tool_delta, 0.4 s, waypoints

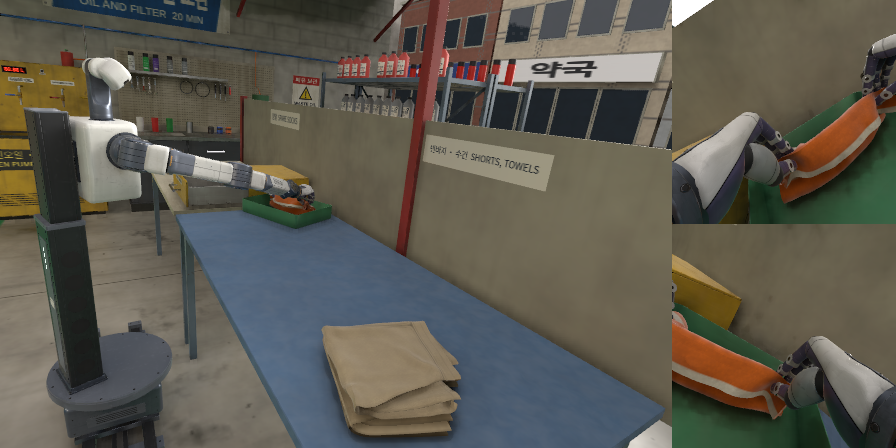R -115 488 1874, 19 81 56, 47 -57 67, 4, tips 18 32 125, 22 52 126, 3 51 128, -13 48 122, -27 49 110. L -285 492 2004, 60 79 10, -66 56 -49, 5, tips 17 -31 125, 21 -52 126, 3 -51 127, -13 -48 122, -28 -49 109. Base. Camera 580, 2 30 95, 100 -8 0

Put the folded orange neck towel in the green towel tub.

R500460508522496503496t502539481i496475487m503486492r500499499l500500500 L505537508482486487495t503461481i497525487m503515492r500501499l500500500 B500500500
